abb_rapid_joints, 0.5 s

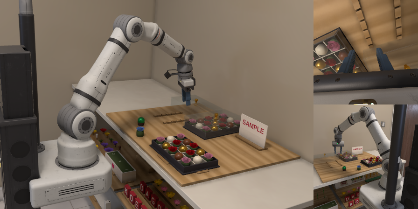R joints -17 30 88 -3 54 32, 648 168 901, 16 0 -99, 24 97 4, 46. Torso joints 362. Base. Camera -265 -1177 1404, 46 83 -31, 88 -47 6
MoveAbsJ [-16.8,30.0,87.7,-2.9,53.7,32.4], vmax, fine, tool0;
g_MoveTo 46.2;
Set_torso [362.1];
Set_base [0.0,0.0,0.0];

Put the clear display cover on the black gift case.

MoveAbsJ [-21.4,45.8,58.2,-4.6,64.6,25.2], vmax, fine, tool0;
